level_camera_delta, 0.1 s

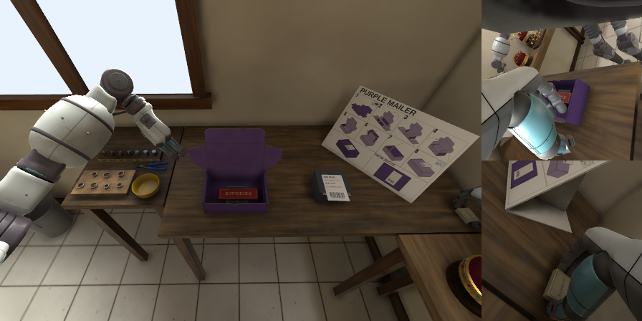R 834 704 364, 17 99 2, -10 0 99, 54, tips 21 18 153, 29 92 155, 6 93 155. L -244 535 519, 21 95 21, -73 1 69, 42, tips 21 -27 153, 30 -89 155, 6 -89 154. Base. Head 0 49. Camera 727, 0 75 66, 100 0 0

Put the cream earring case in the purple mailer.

R500493500500500500498t500502500i501500500m500500500 L500500500500500500501t500500500i500500500m500500500 B500500500
